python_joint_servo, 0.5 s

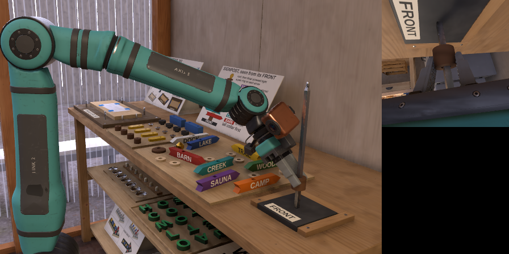R joints 33 -4 116 -42 43 68, 546 -432 913, 17 -65 -74, 97 25 1, 32. Camera -241 -982 1288, 61 75 -26, 78 -62 1
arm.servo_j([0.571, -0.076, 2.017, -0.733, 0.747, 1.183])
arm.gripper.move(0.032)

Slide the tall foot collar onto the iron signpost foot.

arm.servo_j([0.572, -0.046, 2.087, -0.811, 0.674, 1.287])
arm.gripper.move(0.000)
